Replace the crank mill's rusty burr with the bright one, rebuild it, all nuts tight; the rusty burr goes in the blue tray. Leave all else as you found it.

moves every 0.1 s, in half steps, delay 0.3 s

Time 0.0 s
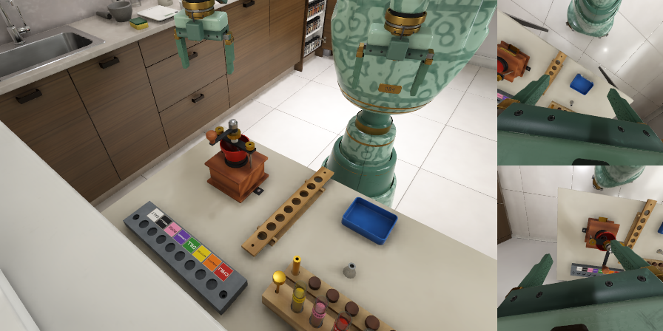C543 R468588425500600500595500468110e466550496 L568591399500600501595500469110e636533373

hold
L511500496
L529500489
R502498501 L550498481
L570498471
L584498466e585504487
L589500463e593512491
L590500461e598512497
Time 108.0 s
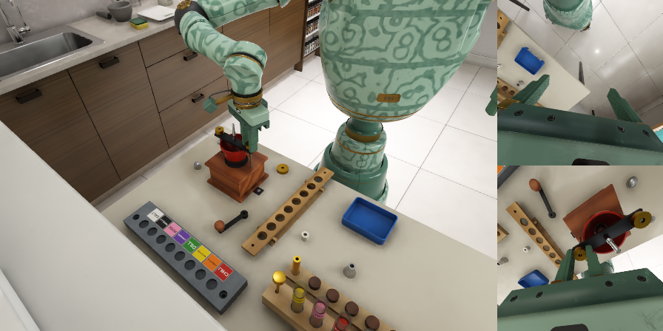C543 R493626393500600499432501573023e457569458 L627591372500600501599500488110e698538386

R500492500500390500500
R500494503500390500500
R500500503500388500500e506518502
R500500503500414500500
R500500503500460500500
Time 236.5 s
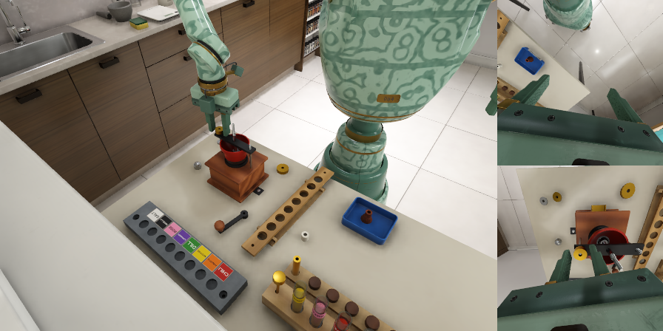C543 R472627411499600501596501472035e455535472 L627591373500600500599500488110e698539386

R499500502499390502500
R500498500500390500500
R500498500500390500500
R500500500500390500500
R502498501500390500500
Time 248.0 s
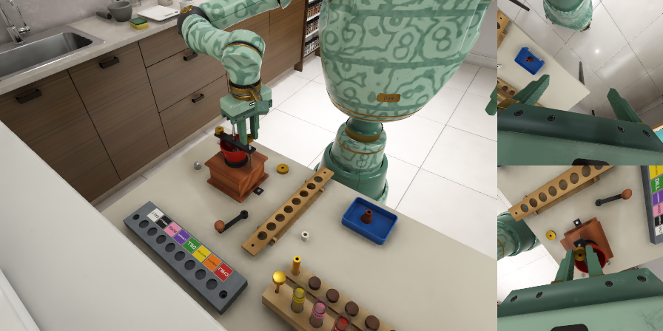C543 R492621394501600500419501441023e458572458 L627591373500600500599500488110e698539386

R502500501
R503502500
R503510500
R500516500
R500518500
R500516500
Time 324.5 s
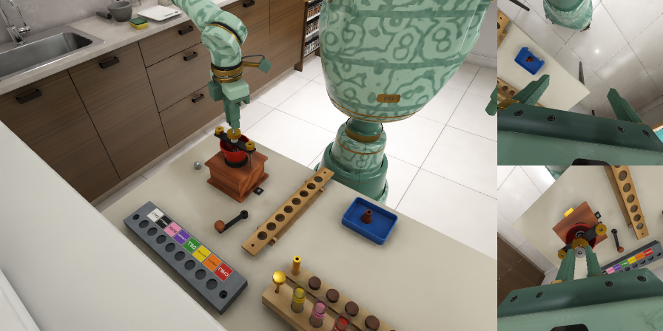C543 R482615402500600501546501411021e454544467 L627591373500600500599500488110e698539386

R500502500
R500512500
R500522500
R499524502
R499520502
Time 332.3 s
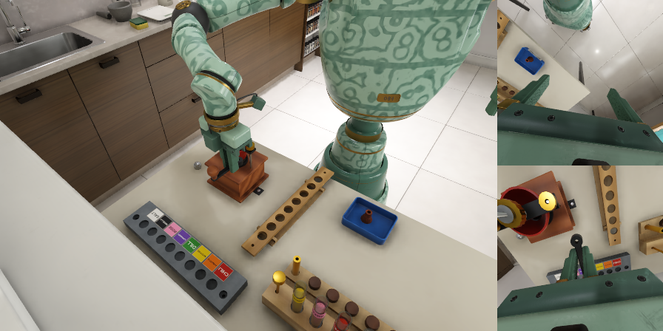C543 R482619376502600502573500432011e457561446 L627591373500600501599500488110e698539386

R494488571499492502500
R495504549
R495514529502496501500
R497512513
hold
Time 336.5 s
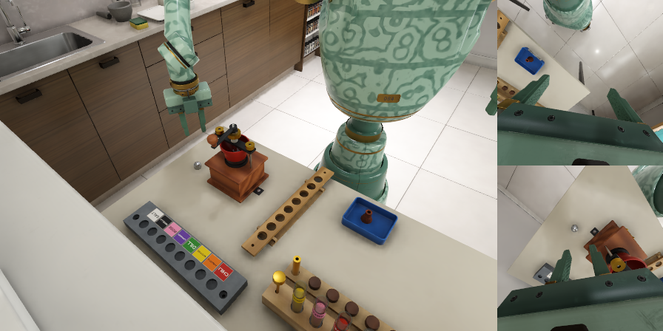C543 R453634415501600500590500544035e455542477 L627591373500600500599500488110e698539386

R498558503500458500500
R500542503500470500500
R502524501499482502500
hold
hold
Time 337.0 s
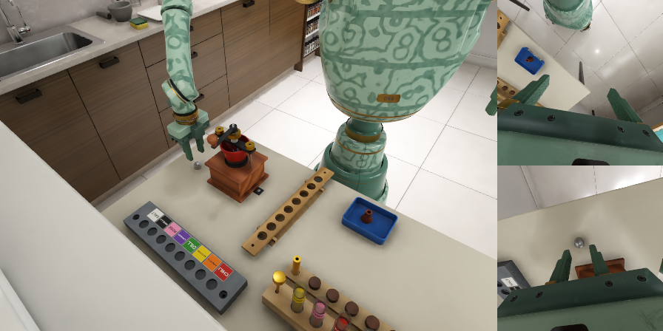C543 R451655417501600500557499582035e454550470 L627591373500600500599500488110e698539386

hold
R498516499
R498532496
R498532496
R500522500
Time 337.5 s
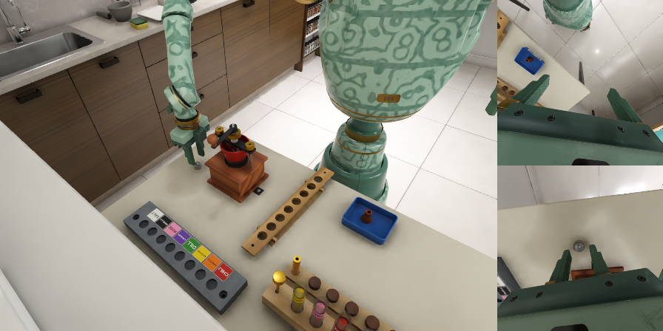C543 R451657417500600500553500585035e454551469 L627591373500600500599500488110e698539386

R499512502
R500506500
hold
hold
R500500503500500500465
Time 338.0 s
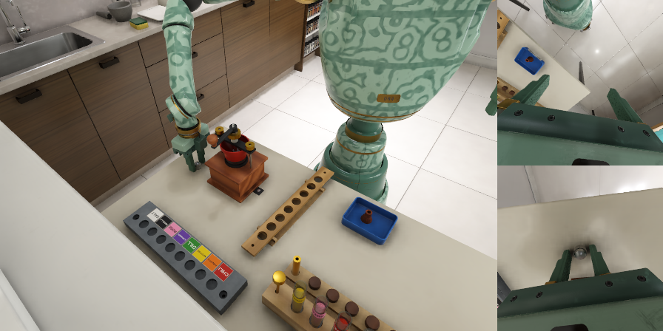C543 R451664417500600500553500585035e454555466 L627591373500600500599500488110e698539386

hold
R500498500
hold
hold
hold
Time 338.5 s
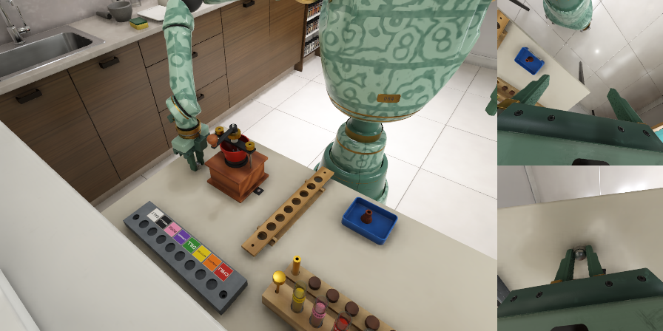C543 R451664417500600500553500585023e454555466 L627591373500600500599500488110e698539386

R502478501500494500500
R502454501500482500500
R503432500500452500500
R506418499500424500500
R510408497500410500500
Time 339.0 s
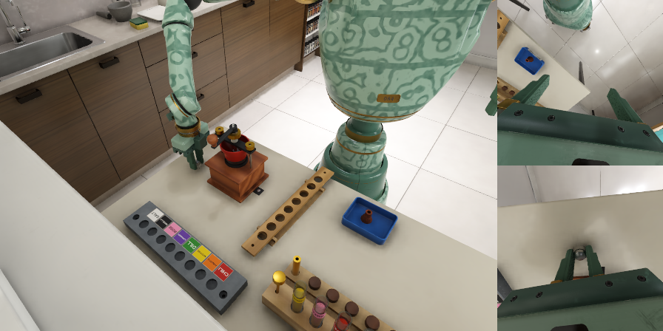C543 R451659417500600500547500588023e454552468 L627591372500600501599500488110e698539386

R512406494500406500500
R519408492500406500500e507474530
R526410490500406500500e507480530
R534412486500404500500e505488519
R541418483500406500500e503492515
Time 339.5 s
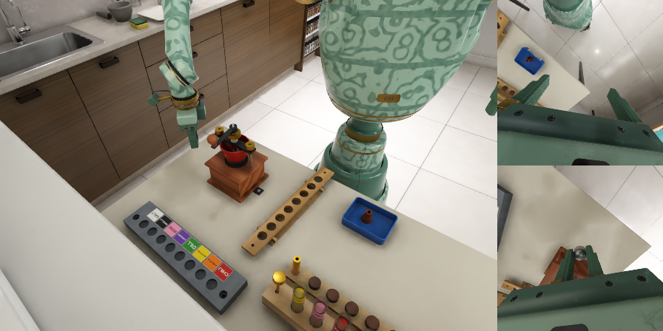C543 R453638416500600500478500598023e455543476 L627591373500600501599500488110e698539386

R550426478500406500500
R558434474501406498500
R566448470501406498500
R573462468500410500500
R569480470500422500500
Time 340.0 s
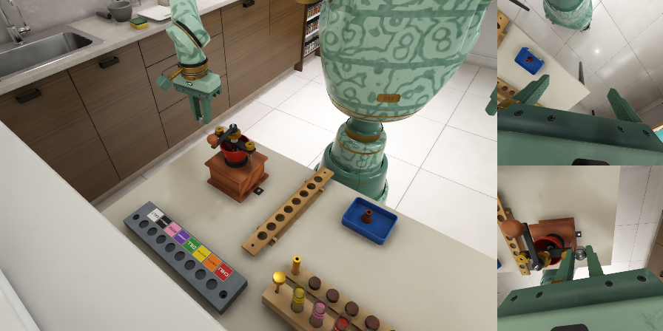C543 R465614410500600500406500535023e456540480 L627591373500600500599500488110e698539386

R558496474500436500500
R539510482500454497500
R522516491500468497500
R510510497500484500500
R503502500
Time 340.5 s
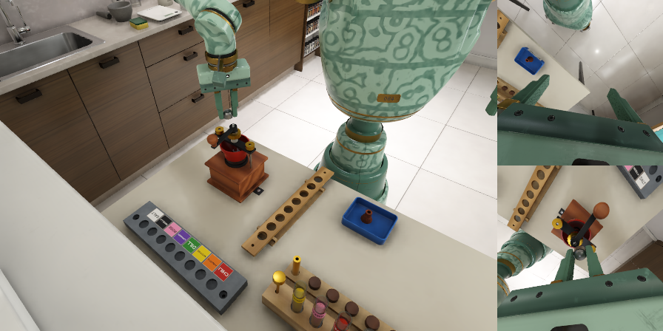C543 R481609402500600500405500469023e454545470 L627591372500600500599500488110e698539386

hold
hold
R500502500
R500504500
R500510500
R499514502
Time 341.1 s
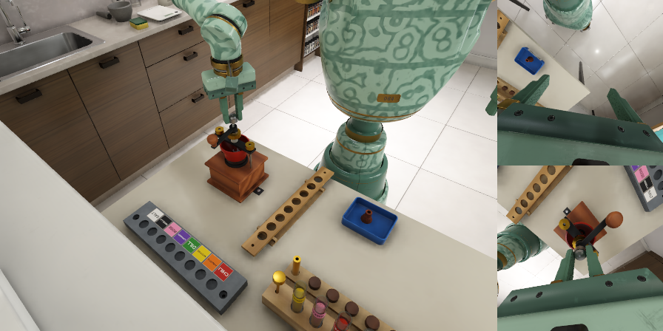C543 R482611402500600500407500463023e454546468 L627591373500600500599500488110e698539386

R499516502
R502512501
R500506500
R500504500
hold
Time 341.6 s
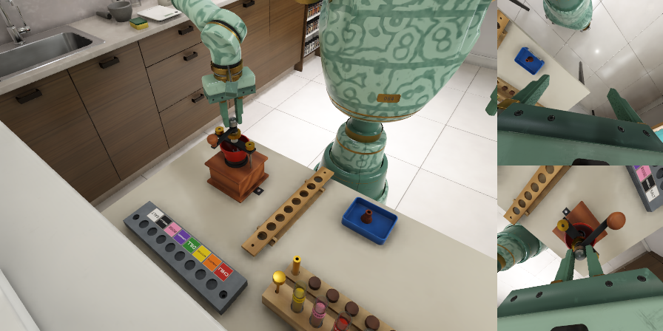C543 R482614402500600500407500463023e454547468 L627591373500600500599500488110e698539386

hold
R500504500500546500500
R500504500500592500500
R500504500500610500500
R500504500500612500500
R500506500501612498500
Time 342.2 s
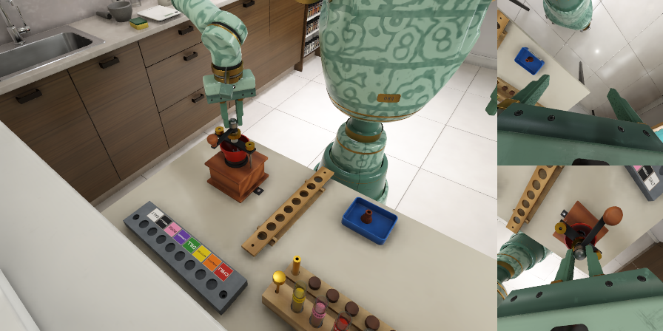C543 R482614402500600500400500495023e454547468 L627591373500600500599500488110e698539386

R500506500501612498500
R500506500500614500500
R500506500500612500500
R500506500501610498500
R500506500501612498500
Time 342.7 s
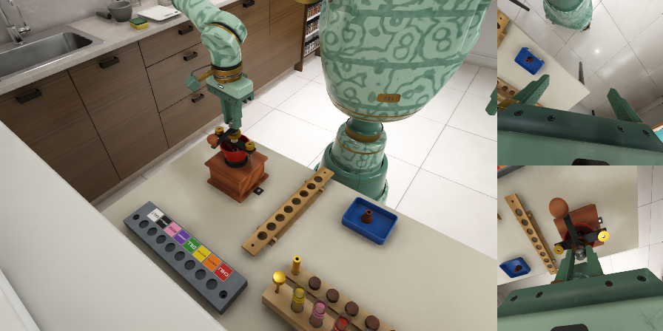C543 R482615402500600500446500584023e454547468 L627591373500600500599500488110e698539386

R500506500501612498500
R500506500503612500500
R500506500503612500500
R500506500501612498500
R500506500500612500500
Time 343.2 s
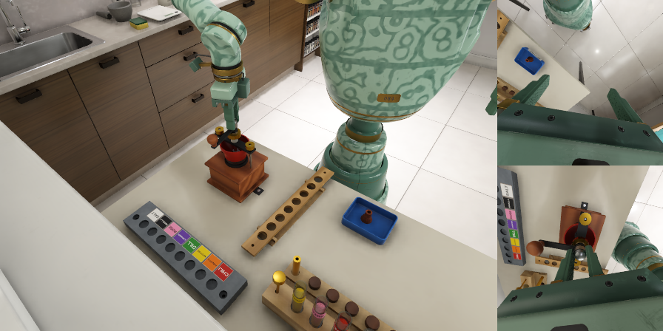C543 R482615402500600500545500589023e454547468 L627591373500600500599500488110e698539386

R500506500501612498500
R500506500501610498500
R500506500501612498500
R500506500501612498500
R500506500501612498500
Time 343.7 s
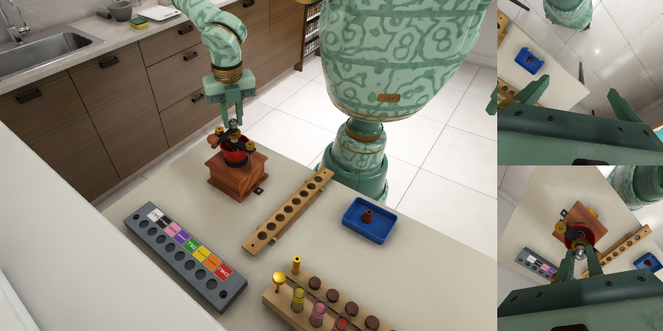C543 R482615402500600500599500516023e454546468 L627591373500600500599500488110e698539386

R500506500501612498500
R500506500501612498500
R500506500501612498500
R500506500501604498500
R500506500500566500500
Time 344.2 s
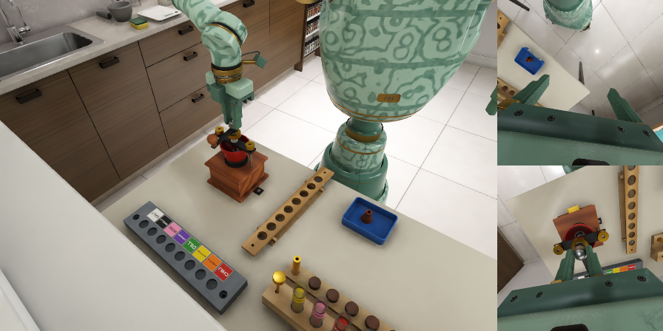C543 R482615402500600500555500417023e454546468 L627591373500600500599500488110e698539386

hold
hold
hold
R500506500500502500513
hold
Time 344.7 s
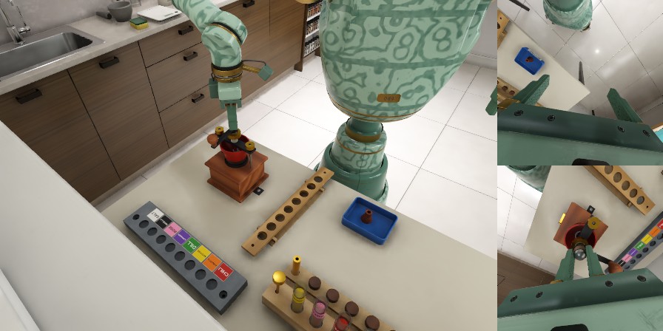C543 R482615402500600499509499400023e454546468 L627591373500600500599500488110e698539386

R500502500500500500500
hold
R502498501500476500500
R500498500500432500500
R500498500500400500500
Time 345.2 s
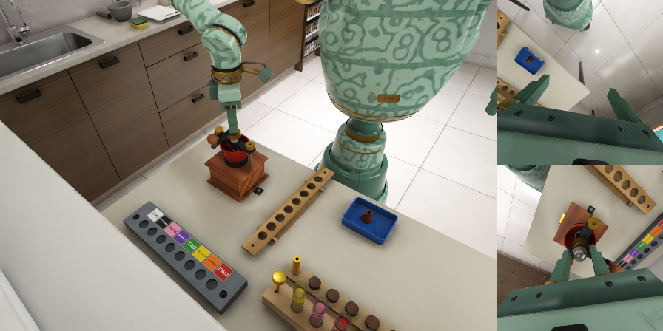C543 R482616402500600500508500400036e454547468 L627591373500600500599500488110e698539386

R500498500500390500500
R502498501500388500500
R500498500498390499500
R500498500498390499500
R499498502500392500500
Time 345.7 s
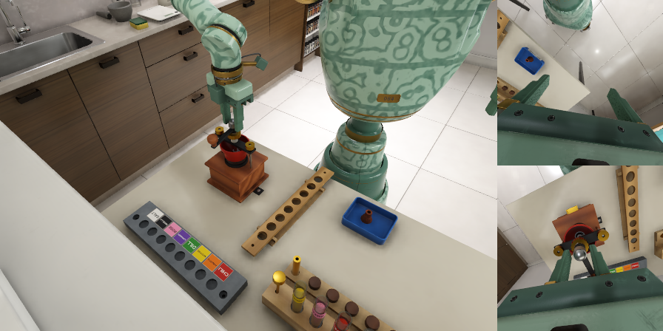C543 R482615402500600500575500434036e454547468 L627591373500600500599500488110e698539386

R500500503499390502500
R502500501499388502500
R500498500500390500500
R500498500500390500500
R500498500500390500500
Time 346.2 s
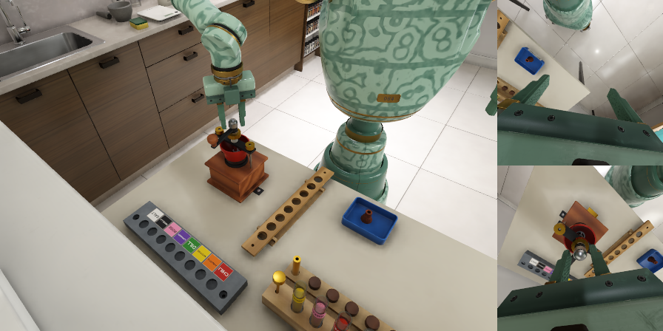C543 R482615402500600500591500540036e454546468 L627591373500600500599500488110e698539386

R500498500500388500500
R499498502498390499500
R499498502497390500500
R502498501499390502500
R502500501500390500500
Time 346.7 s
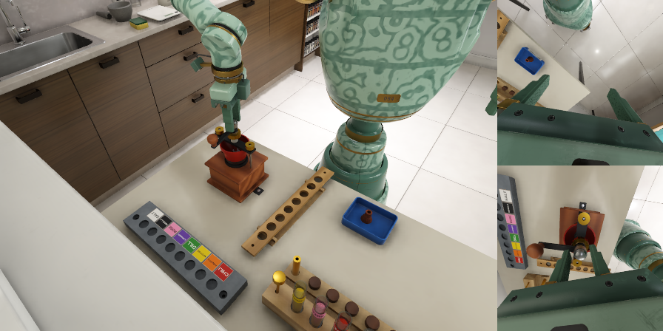C543 R482615402500600500511500599036e454546468 L627591373500600500599500488110e698539386

R500500500500390500500
R499498502500390500500
R502498501500390500500
R502498501498390499500
R500498500498390499500
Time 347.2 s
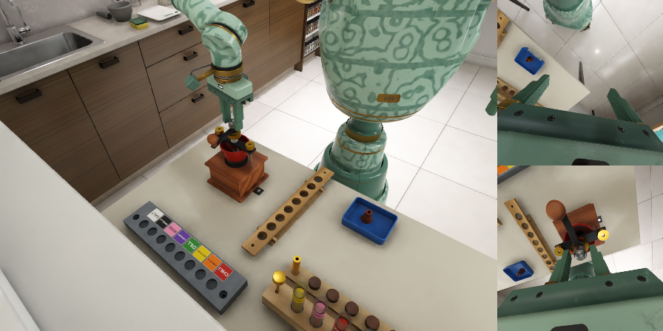C543 R482615402500600500420500560036e454546468 L627591373500600500599500488110e698539386

R500498500497390500500
R500498500499414502465
R500498500500458500500
hold
hold
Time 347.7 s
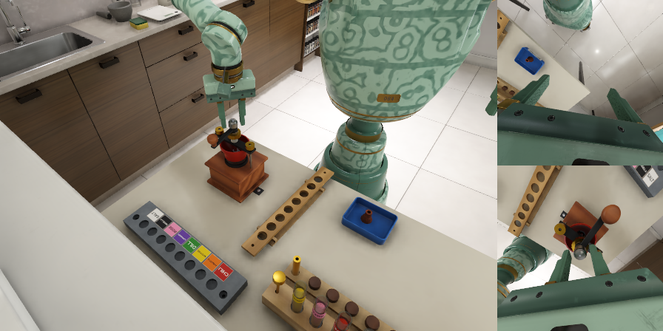C543 R482614402500600500404500472033e454546468 L627591373500600500599500488110e698539386

R500500500500526500500
R500500500500570500500
R500502500500600500500
R500502500500610500500
R500504500501610498500
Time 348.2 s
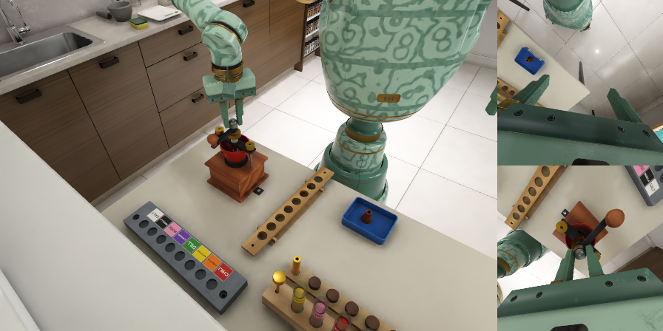C543 R482614402500600500403500477023e454546468 L627591373500600500599500488110e698539386

R500504500501610498500
R500506500500610500500
R500506500500610500500
R500506500501610498500
R500506500501610498500
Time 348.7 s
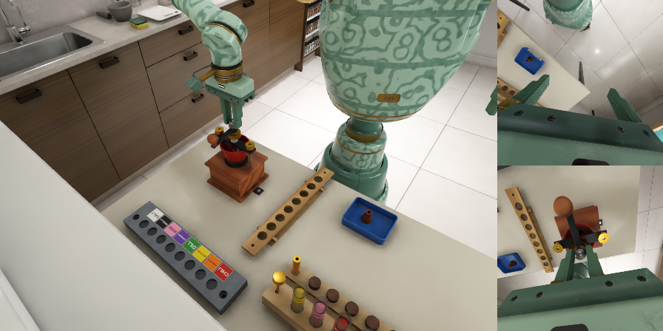C543 R482614402500600500438500578023e454546468 L627591373500600500599500488110e698539386

R500506500501612498500
R500506500502610501500
R500506500503610500500
R500506500501610498500
R500506500500610500500
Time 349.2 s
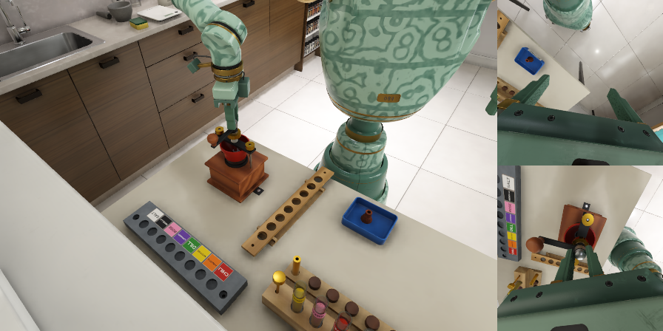C543 R482615402500600500527500596023e454546468 L627591373500600500599500488110e698539386

R500506500500610500500
R500506500500612500500
R500506500501610498500
R500506500501610498500
R500506500501610498500
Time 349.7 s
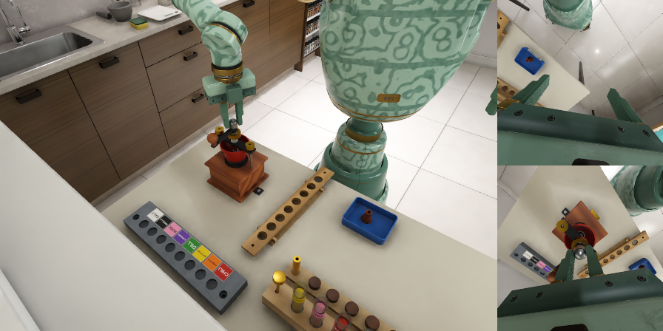C543 R482615402500600500599500515023e454546468 L627591373500600500599500488110e698539386

R500506500500610500500
R500506500500610500500
R500506500501612498500
R500506500501612498500
R500506500500586500500
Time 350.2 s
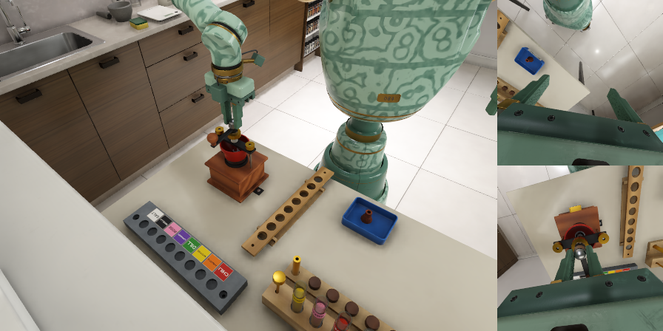C543 R482615402500600500563500422023e454545468 L627591373500600500599500488110e698539386

R500506500500540500500
hold
hold
R500506500500500500512
hold
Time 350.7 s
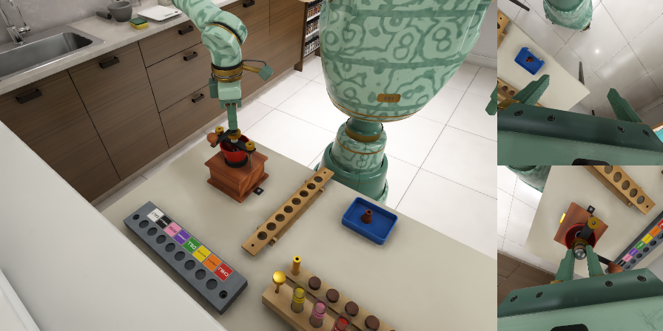C543 R482615402500600500507500400023e454545468 L627591373500600500599500488110e698539386

hold
hold
R500498503500492500500
R500498503500456500500
R500500500500418500500
